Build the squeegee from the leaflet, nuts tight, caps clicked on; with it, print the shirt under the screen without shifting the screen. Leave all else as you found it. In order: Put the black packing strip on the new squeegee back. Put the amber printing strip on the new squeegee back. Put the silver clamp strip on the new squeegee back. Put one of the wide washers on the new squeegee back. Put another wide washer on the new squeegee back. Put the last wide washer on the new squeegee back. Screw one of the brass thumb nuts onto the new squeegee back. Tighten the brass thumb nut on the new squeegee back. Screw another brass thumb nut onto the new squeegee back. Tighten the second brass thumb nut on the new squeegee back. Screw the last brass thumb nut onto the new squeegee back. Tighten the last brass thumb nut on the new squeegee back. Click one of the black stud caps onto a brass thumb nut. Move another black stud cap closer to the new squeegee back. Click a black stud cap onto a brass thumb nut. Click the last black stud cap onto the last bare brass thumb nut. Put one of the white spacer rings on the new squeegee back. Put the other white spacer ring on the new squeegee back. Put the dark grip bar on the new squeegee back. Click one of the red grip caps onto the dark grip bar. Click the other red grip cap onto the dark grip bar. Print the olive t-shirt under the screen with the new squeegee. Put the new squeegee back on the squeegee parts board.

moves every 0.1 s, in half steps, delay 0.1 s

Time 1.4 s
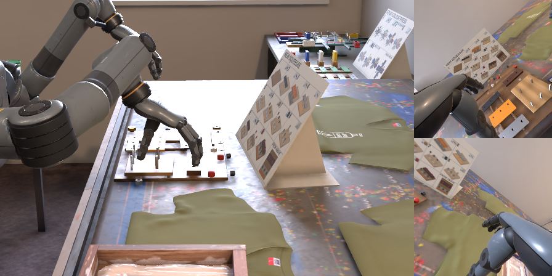C519 R482622594501600500600499493096t517487622i529606624m506607625r482607621e439583508 L452606713501600500400501507096t517513622i529394623m506393625r482393621e369625718

hold
R500496500 L500496500
R500484500e500484500 L500484500e500484500
R500470500e500468500 L500470500e498468499
R498456499e500458500 L498456499e500458500
R498448499e500454500 L498448499e505452503
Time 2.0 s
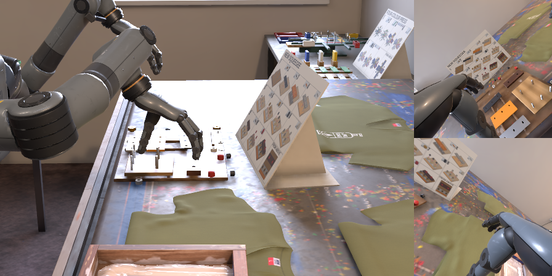C519 R482616594501600500600499493096t517487622i529606624m506607625r482607621e439577508 L452600713501600500400501507096t517513622i529394623m506393625r482393621e369619718

R500448500e500454500 L500448500e505452503
R500456500e500456500 L500454500e502456501
R500462500e500460500 L500460500e498460499
R500458500e500458500 L500458500e500458500
R500456500e500458500 L500456500e500458500
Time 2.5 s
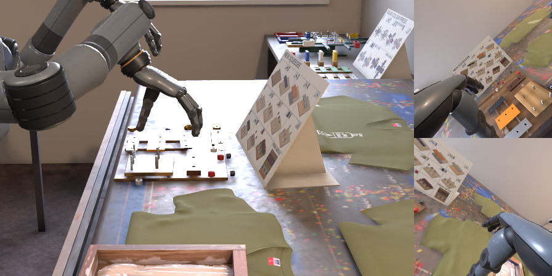C519 R482604594501600500600499493096t517487622i529606624m506607625r482607621e439565508 L452587713501600500400501507096t517513622i529394623m506393625r482393621e370607718

R500458500e500458500 L500458500e500458500
R500458500e500458500 L500458500e500458500
R500460500e500458500 L500460500e498460499
R498468499e501462498 L498468499e495464497
R498484499e501476498 L498484499e493478496
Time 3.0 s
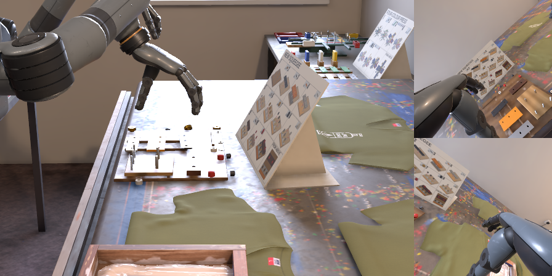C519 R482593594501600500600499493096t517487622i529606623m506607625r482607621e439554508 L452577713501600500400501507096t517513622i529394623m506393625r482393621e370596718

hold
hold
hold
hold
hold
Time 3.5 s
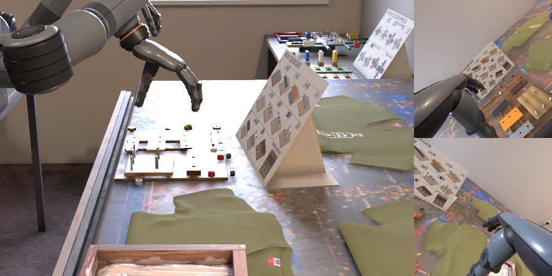C519 R482593594501600500600499493096t517487622i529606623m506607625r482607621e439553508 L452576713501600500400501507096t517513622i529394623m506393625r482393621e369596718

R497498494500502500500
R493496484500506500500
R483496461500516500500
R473494433500526500500
R463490409500536500500
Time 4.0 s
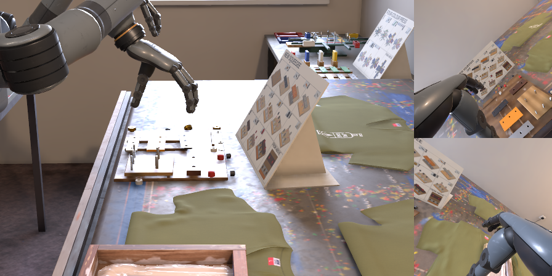C519 R479592586501600500598499482096t517487622i529606623m506607625r482607621e435552502 L453576713501600500400501507096t517513622i529394623m506393625r482393621e369596718

R457488396500542500500 L499498497
R453490392499544502500
R452492389499546502500e435470436
R454496390499546502500e426466439
R454500390499546502500
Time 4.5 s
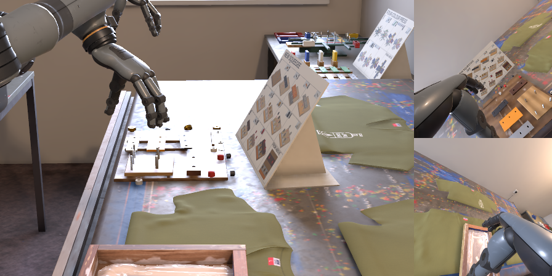C519 R466590558501600501583499445096t517487622i529606623m506607625r482607621e419546486 L453576713501600500400501507096t517513622i529394623m506393625r482393621e369595718

R453508387499546502500
R453510387499546502500
R452512389499544502500
R454514390499544502500
R454514390499546502500
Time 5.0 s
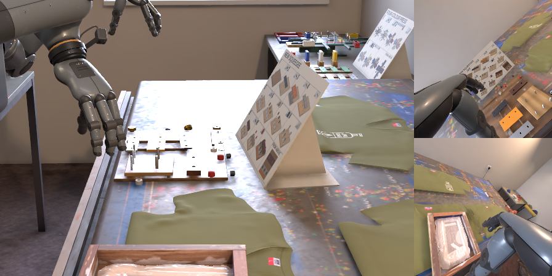C519 R453593528501600501554500416096t517487622i529606623m506607625r482607621e392543473 L453576713501600500400501507096t517513622i529394623m506393625r482393621e369596718

R454516392499544502500
R456520398497542501500
R457526403499540502500
R463532411499536502500
R464536416499534502500
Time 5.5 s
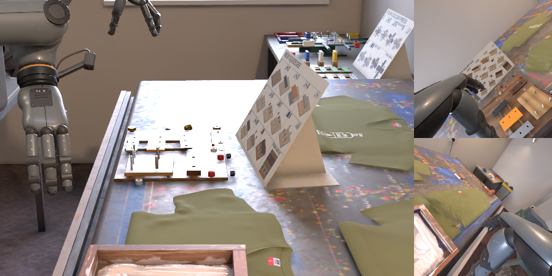C519 R441599502500600501519501402096t517487622i529606623m506607625r482607621e366537474 L452576713501600500400501507096t517513622i529394623m506393625r482393621e369595718

R467538420497532501500
R467540420497532501500
R466540422500532500500
R467540423500532500500
R470534431500528500500
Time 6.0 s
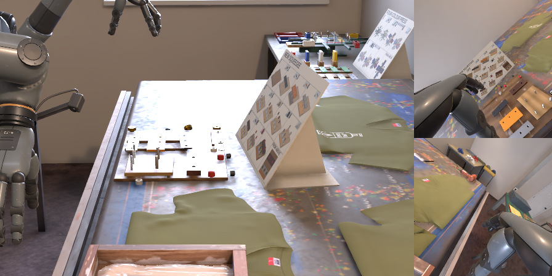C519 R432610481500600501489501401096t517487622i529606623m506607625r482607621e355532478 L452576713501600500400501507096t517513622i529394623m506393625r482393621e369595718

R475528443497524501500
R484518464497516501500
R492510482500508500500
Re496506498
hold
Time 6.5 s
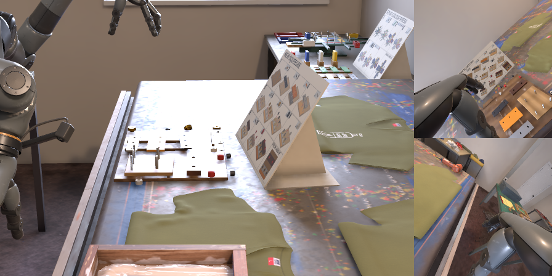C519 R428615472500600501476501403096t517487622i529606623m506607625r482607621e354532479 L453576713501600500400501507096t517513622i529394623m506393625r482393621e369595718

hold
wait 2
L501500498
L505500496
L512500491499502497500
L519502483497504496500
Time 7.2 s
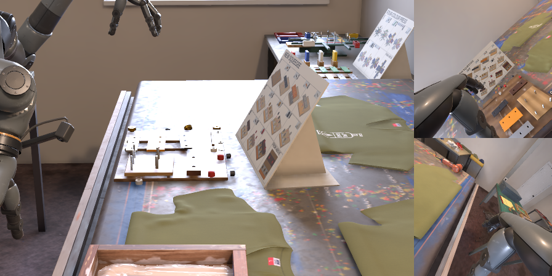C519 R428615472500600500477500403096t517487622i529606623m506607625r482607621e354532478 L453576712501600500400501507096t517513622i529394623m506393625r482393621e369595718

L526502478497504496500e518504501
L531502474497504496500e522504501
L535504467497506494500e523504499
L538504460497508494500e523502499
L542504453495508493500e528502499
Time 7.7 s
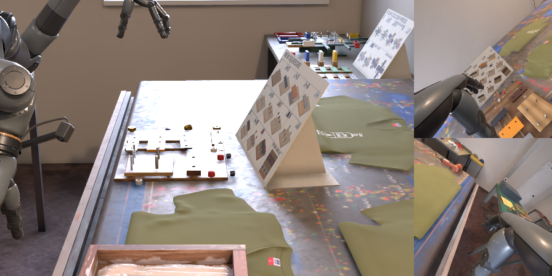C519 R428615472500600500477500403096t517487622i529606623m506607625r482607621e354532478 L461577705505600497401505512096t517513622i529394623m506393625r482393621e375596718

L547502444495510493500e530502500
L550504439494510490500e532502500
L552504431494512490500e535502499
L550504422494514490500e538500498
L549502415492514489500e541498495
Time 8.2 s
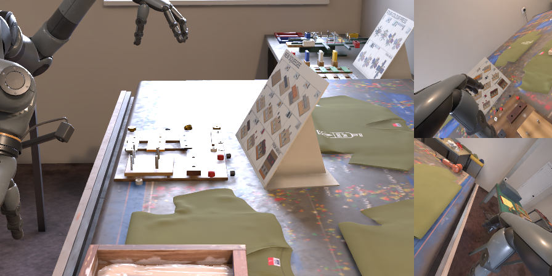C519 R428615472500600500477500403096t517487622i529606623m506607625r482607621e354532479 L474578688511599492403512521096t517513622i529394623m506393625r482393621e384596718

L547502407492514489500e541498495
L544500399491516488500e544496495
L541502392490518490500
L534502389490518490500
L532502385491520488500
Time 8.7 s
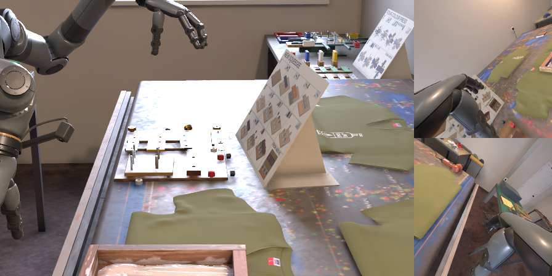C519 R428615472500600500477500403096t517487622i529606623m506607625r482607621e354532479 L485578661517597483409522534096t517513622i529394623m506393625r482393621e396593716

L531500389492520486500e545484493
L536496399492516482500e541476495
L541494409494514478500e541470495
L545492418495514477500e542466494
L545492427496516475500e537462495
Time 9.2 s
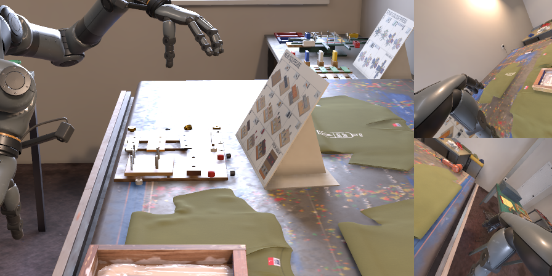C519 R428615472500600500477500403096t517487622i529606623m506607625r482607621e354532479 L495578633528593474419537546096t517513622i529394623m506393625r482393621e409586715

L542496432498516474500e531460497
L537500433498516474500e529456498
L530502441499518472500e525454496
L524506449501520473500e520452497
L520512456502522476500e518450496
